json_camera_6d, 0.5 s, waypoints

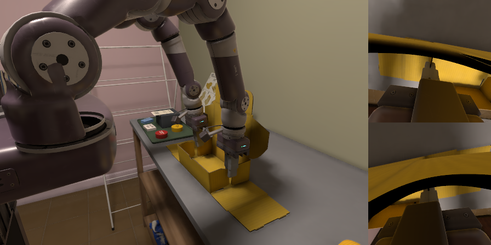R 145 153 667, 3 94 33, 43 28 -85, 3. L 61 81 858, 16 91 38, 43 28 -86, 2. Base. Camera 1272, -3 -94 -33
{"right": {"position": [0.145, 0.153, 0.667], "rotation": [0.901, -0.164, 0.403, 0.434, 0.284, -0.855], "gripper": 0.003}, "left": {"position": [0.061, 0.081, 0.858], "rotation": [0.889, -0.304, 0.341, 0.427, 0.285, -0.858], "gripper": 0.002}, "base": [0.000, 0.000, 0.000]}

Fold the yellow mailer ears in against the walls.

{"right": {"position": [0.146, 0.160, 0.670], "rotation": [0.900, -0.163, 0.405, 0.436, 0.284, -0.854], "gripper": 0.000}, "left": {"position": [0.059, 0.086, 0.858], "rotation": [0.898, -0.273, 0.344, 0.419, 0.292, -0.860], "gripper": 0.026}, "base": [0.000, 0.000, 0.000]}
